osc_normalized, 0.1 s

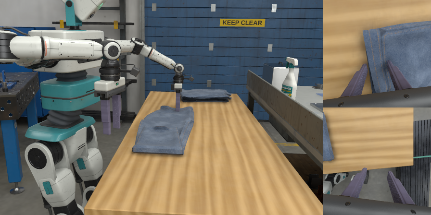R 399 -301 188, 0 0 -100, 0 -100 0, 58. L 373 633 16, 3 -8 -100, 24 -97 8, 55. Base. Camera 861 -1160 517, -31 92 -26, 95 32 1

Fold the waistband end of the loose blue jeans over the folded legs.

[0.000, 0.000, 0.000, 0.000, 0.000, 0.000, 0.09, 0.003, -0.009, 0.000, -0.004, -0.002, 0.000, 0.29, 0.000, 0.000, 0.000]
